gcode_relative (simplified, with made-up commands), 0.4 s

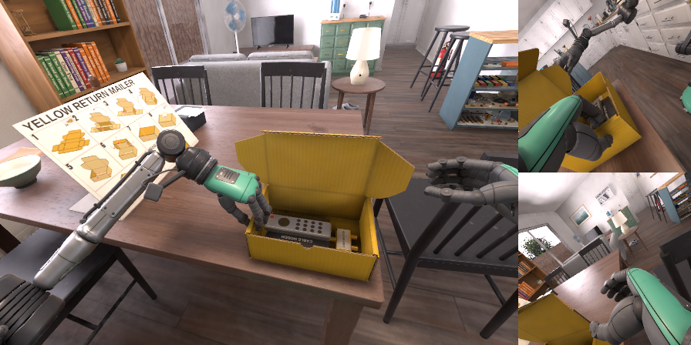R 587 -147 914, 25 93 -25, 97 -25 3, 48, tips 15 15 124, 21 78 125, 4 79 125, -13 79 122, -28 81 110. L 502 166 813, 1 -25 -97, 0 97 -25, 3, tips 14 -39 123, 20 -57 125, 5 -57 125, -10 -43 56, -22 -41 51. Base. Head 18 22. Camera 206 28 1187, 75 29 -60, 30 -95 -8

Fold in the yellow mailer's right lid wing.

T1 G91 G1 X31.5 Y33.9 Z-1.2 A0.0 B-1.4 C2.1 S48.6
T2 G91 G1 X0.0 Y0.0 Z0.0 A0.0 B0.0 C0.0 S0.0
